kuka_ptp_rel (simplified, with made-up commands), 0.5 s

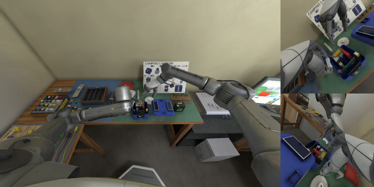R joints 70 32 -66 77 122 -65 -69, 620 22 147, -11 19 -98, -39 89 22, 58, tips 10 -2 134, 17 98 136, 6 47 80, -11 43 72. L joints 36 40 -56 128 17 -94 70, 556 124 134, 0 1 -100, -100 5 0, 22, tips 14 -24 134, 16 -76 135, 7 -48 67, -11 -47 60. Torso joints 786. Base. Head 8 46. Camera 137 12 683, 69 10 -72, 14 -99 0

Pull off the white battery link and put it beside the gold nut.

R: PTP_REL {A1 7.47, A2 10.67, A3 -16.30, A4 24.53, A5 -24.47, A6 30.67, A7 51.67}
R: GRIP(32.8)
R: SET_thumb({thumb_x 2.6, thumb_y 17.6, thumb_z 0.6})
R: SET_index({index_x 0.1, index_y -10.7, index_z 0.0})
L: PTP_REL {A1 -4.49, A2 15.64, A3 0.13, A4 -0.10, A5 13.29, A6 29.67, A7 -27.21}
L: GRIP(6.8)
